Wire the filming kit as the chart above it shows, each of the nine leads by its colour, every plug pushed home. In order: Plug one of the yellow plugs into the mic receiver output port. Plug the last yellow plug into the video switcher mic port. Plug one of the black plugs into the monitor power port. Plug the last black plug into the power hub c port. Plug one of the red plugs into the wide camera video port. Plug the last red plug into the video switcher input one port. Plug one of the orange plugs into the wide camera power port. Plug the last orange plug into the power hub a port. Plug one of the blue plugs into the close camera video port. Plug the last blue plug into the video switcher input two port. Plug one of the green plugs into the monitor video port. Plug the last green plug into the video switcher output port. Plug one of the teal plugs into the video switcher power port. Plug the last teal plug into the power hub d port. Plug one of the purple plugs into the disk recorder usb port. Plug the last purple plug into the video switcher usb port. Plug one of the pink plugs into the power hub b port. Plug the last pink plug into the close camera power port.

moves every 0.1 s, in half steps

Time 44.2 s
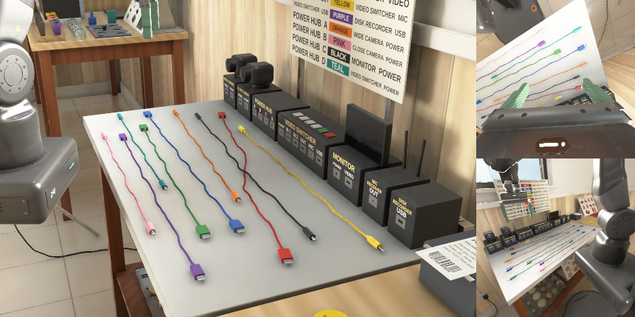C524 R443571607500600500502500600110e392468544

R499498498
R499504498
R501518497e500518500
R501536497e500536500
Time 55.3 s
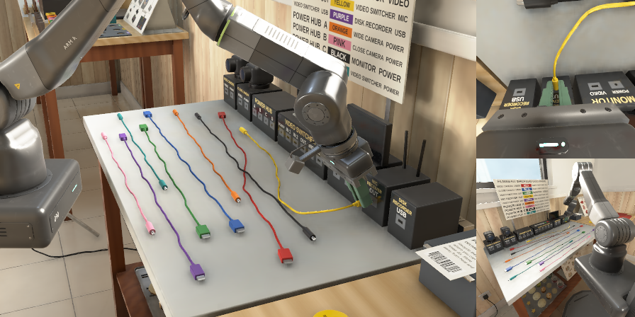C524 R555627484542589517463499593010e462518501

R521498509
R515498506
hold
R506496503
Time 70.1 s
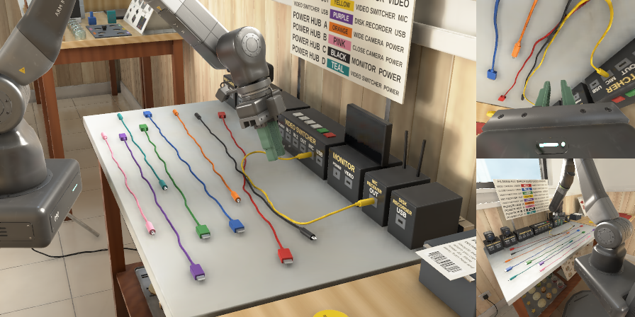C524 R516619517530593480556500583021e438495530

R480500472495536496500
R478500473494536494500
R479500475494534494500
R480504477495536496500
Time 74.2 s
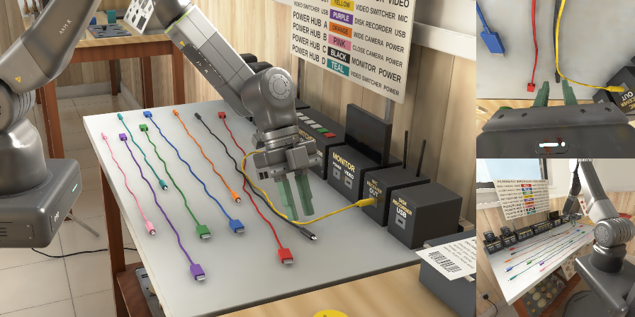C524 R525629471524589461585500553026e454507510

R502520487
R500516496
R500514500
R498514501
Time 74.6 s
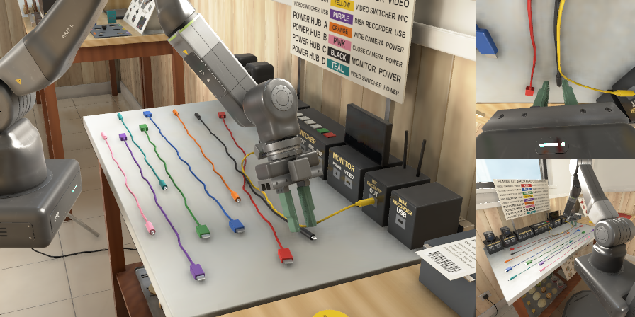C524 R526633470524589461585500553026e456510509

R498512501
R498506501
hold
hold
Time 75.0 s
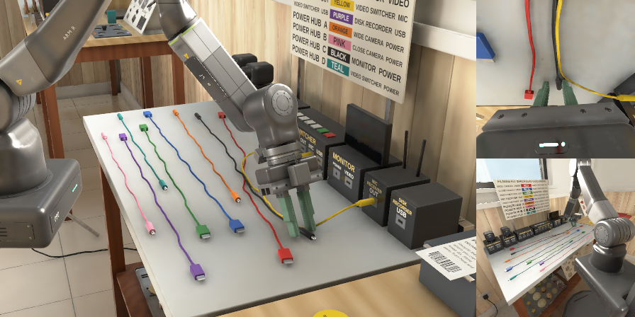C524 R526635470524589461585500553026e457511508

R498498501500502500474
hold
hold
hold
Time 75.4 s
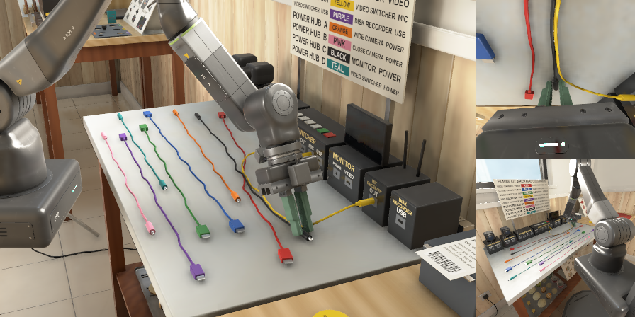C524 R526635470524589461585500552011e457511508

hold
hold
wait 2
R499484503500496500500
R501466506500490500500
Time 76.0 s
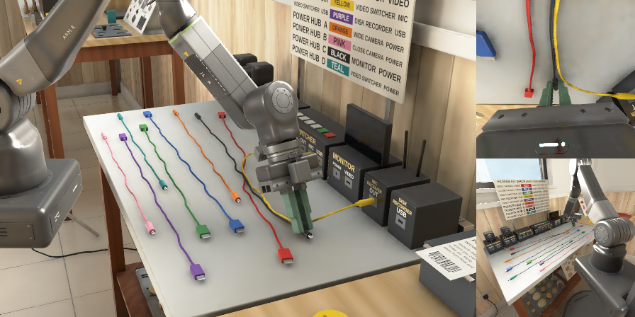C524 R526633470525589462584500554011e457511509

R501446515503482501500
R502438524504474503500
R504452532504470503500
R506472536505466504500
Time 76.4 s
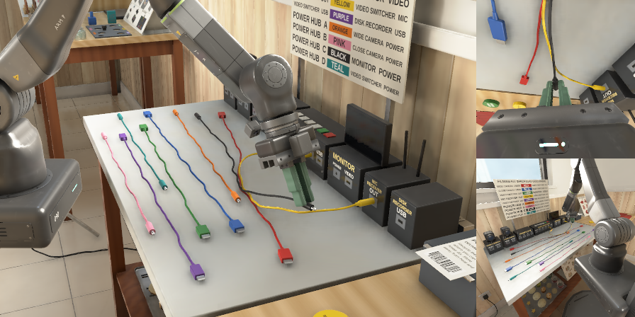C524 R527622476530590469571500570011e449503511

R507486537506466506500
R508492539507466508500
R506496540506464506500
R506498540503464505500
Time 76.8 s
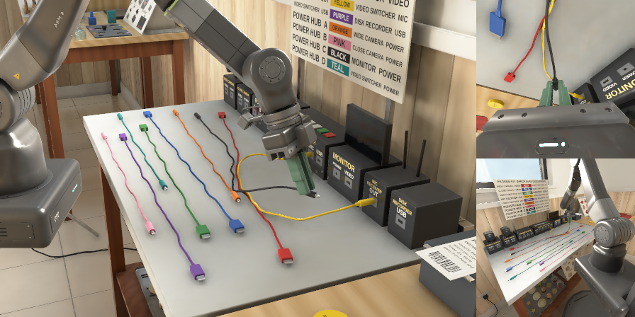C524 R529621484532593482550500587011e447501513

R505496538503464505500
R503496539502464504500
R504496541500464500500
R505498543499464498500
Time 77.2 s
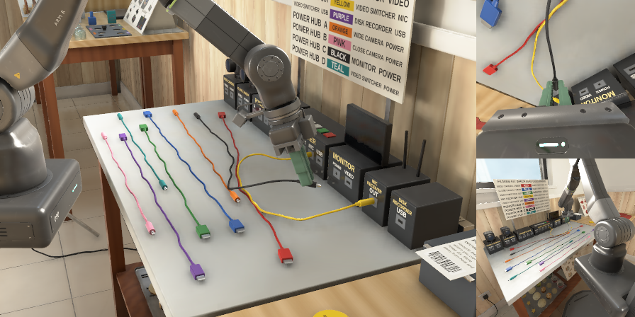C524 R530620493535593491524500597011e446500515

R506498540501464497500
R505496538500466496500
R503494539500466491500
R503496539500464491500
